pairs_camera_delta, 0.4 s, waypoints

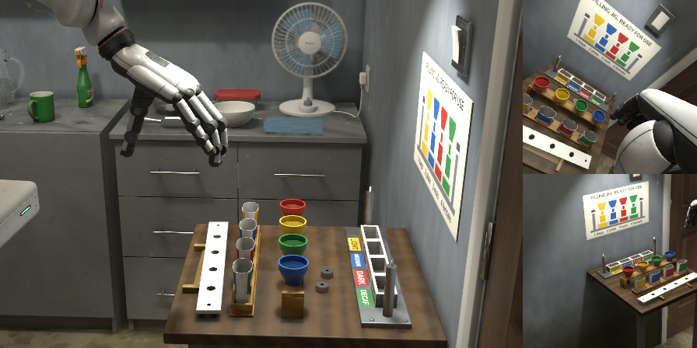R -157 -43 1223, -1 94 35, 99 5 -12, 136, tips 21 -15 175, 30 148 177, 6 149 178, -18 150 173, -40 147 146. Base. Camera 694, 1 -94 -35

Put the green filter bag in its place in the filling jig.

position x=-2 y=+0 z=-1 | base forward=+11 left=+5 turn_left=+0.0
